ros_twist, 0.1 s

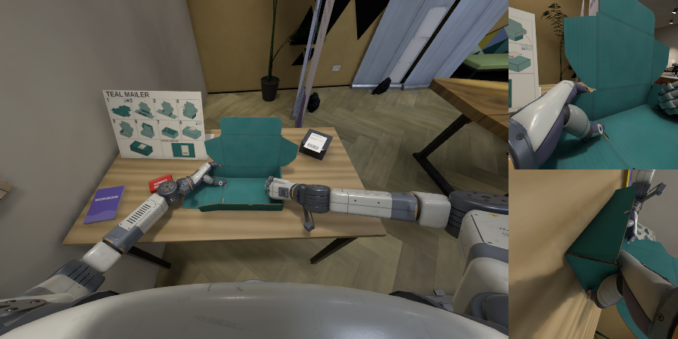R 496 -99 804, 71 -9 -69, 4 99 -10, 22, tips 13 30 122, 20 68 124, 4 66 124, -12 66 121, -28 68 109. L 557 129 808, 17 -81 -56, -87 14 -47, 41, tips 15 -19 125, 21 -75 126, 4 -75 125, -13 -75 121, -28 -77 109. Base. Head 0 52. Camera 124 -1 1401, 62 0 -79, 0 -100 0

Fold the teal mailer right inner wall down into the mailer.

right_twist: {linear: {x: 0.002, y: 0.001, z: -0.032}, angular: {x: 0.00, y: 0.00, z: 0.00}}
right_gripper: {position: 0.008}
right_thumb: {thumb_x: 0.000, thumb_y: 0.000, thumb_z: 0.000}
right_index: {index_x: 0.000, index_y: 0.000, index_z: 0.000}
right_middle: {middle_x: 0.000, middle_y: 0.000, middle_z: 0.000}
right_ring: {ring_x: 0.000, ring_y: 0.000, ring_z: 0.000}
right_little: {little_x: 0.000, little_y: 0.000, little_z: 0.000}
left_twist: {linear: {x: 0.000, y: 0.000, z: 0.000}, angular: {x: 0.00, y: 0.00, z: 0.00}}
left_gripper: {position: 0.047}
left_thumb: {thumb_x: 0.000, thumb_y: 0.000, thumb_z: 0.000}
left_index: {index_x: 0.000, index_y: 0.000, index_z: 0.000}
left_middle: {middle_x: 0.000, middle_y: 0.000, middle_z: 0.000}
left_ring: {ring_x: 0.000, ring_y: 0.000, ring_z: 0.000}
left_little: {little_x: 0.000, little_y: 0.000, little_z: 0.000}
cmd_vel: {linear: {x: 0.000, y: 0.000}, angular: {z: 0.00}}
head: {pan: 0.00, tilt: 0.00}
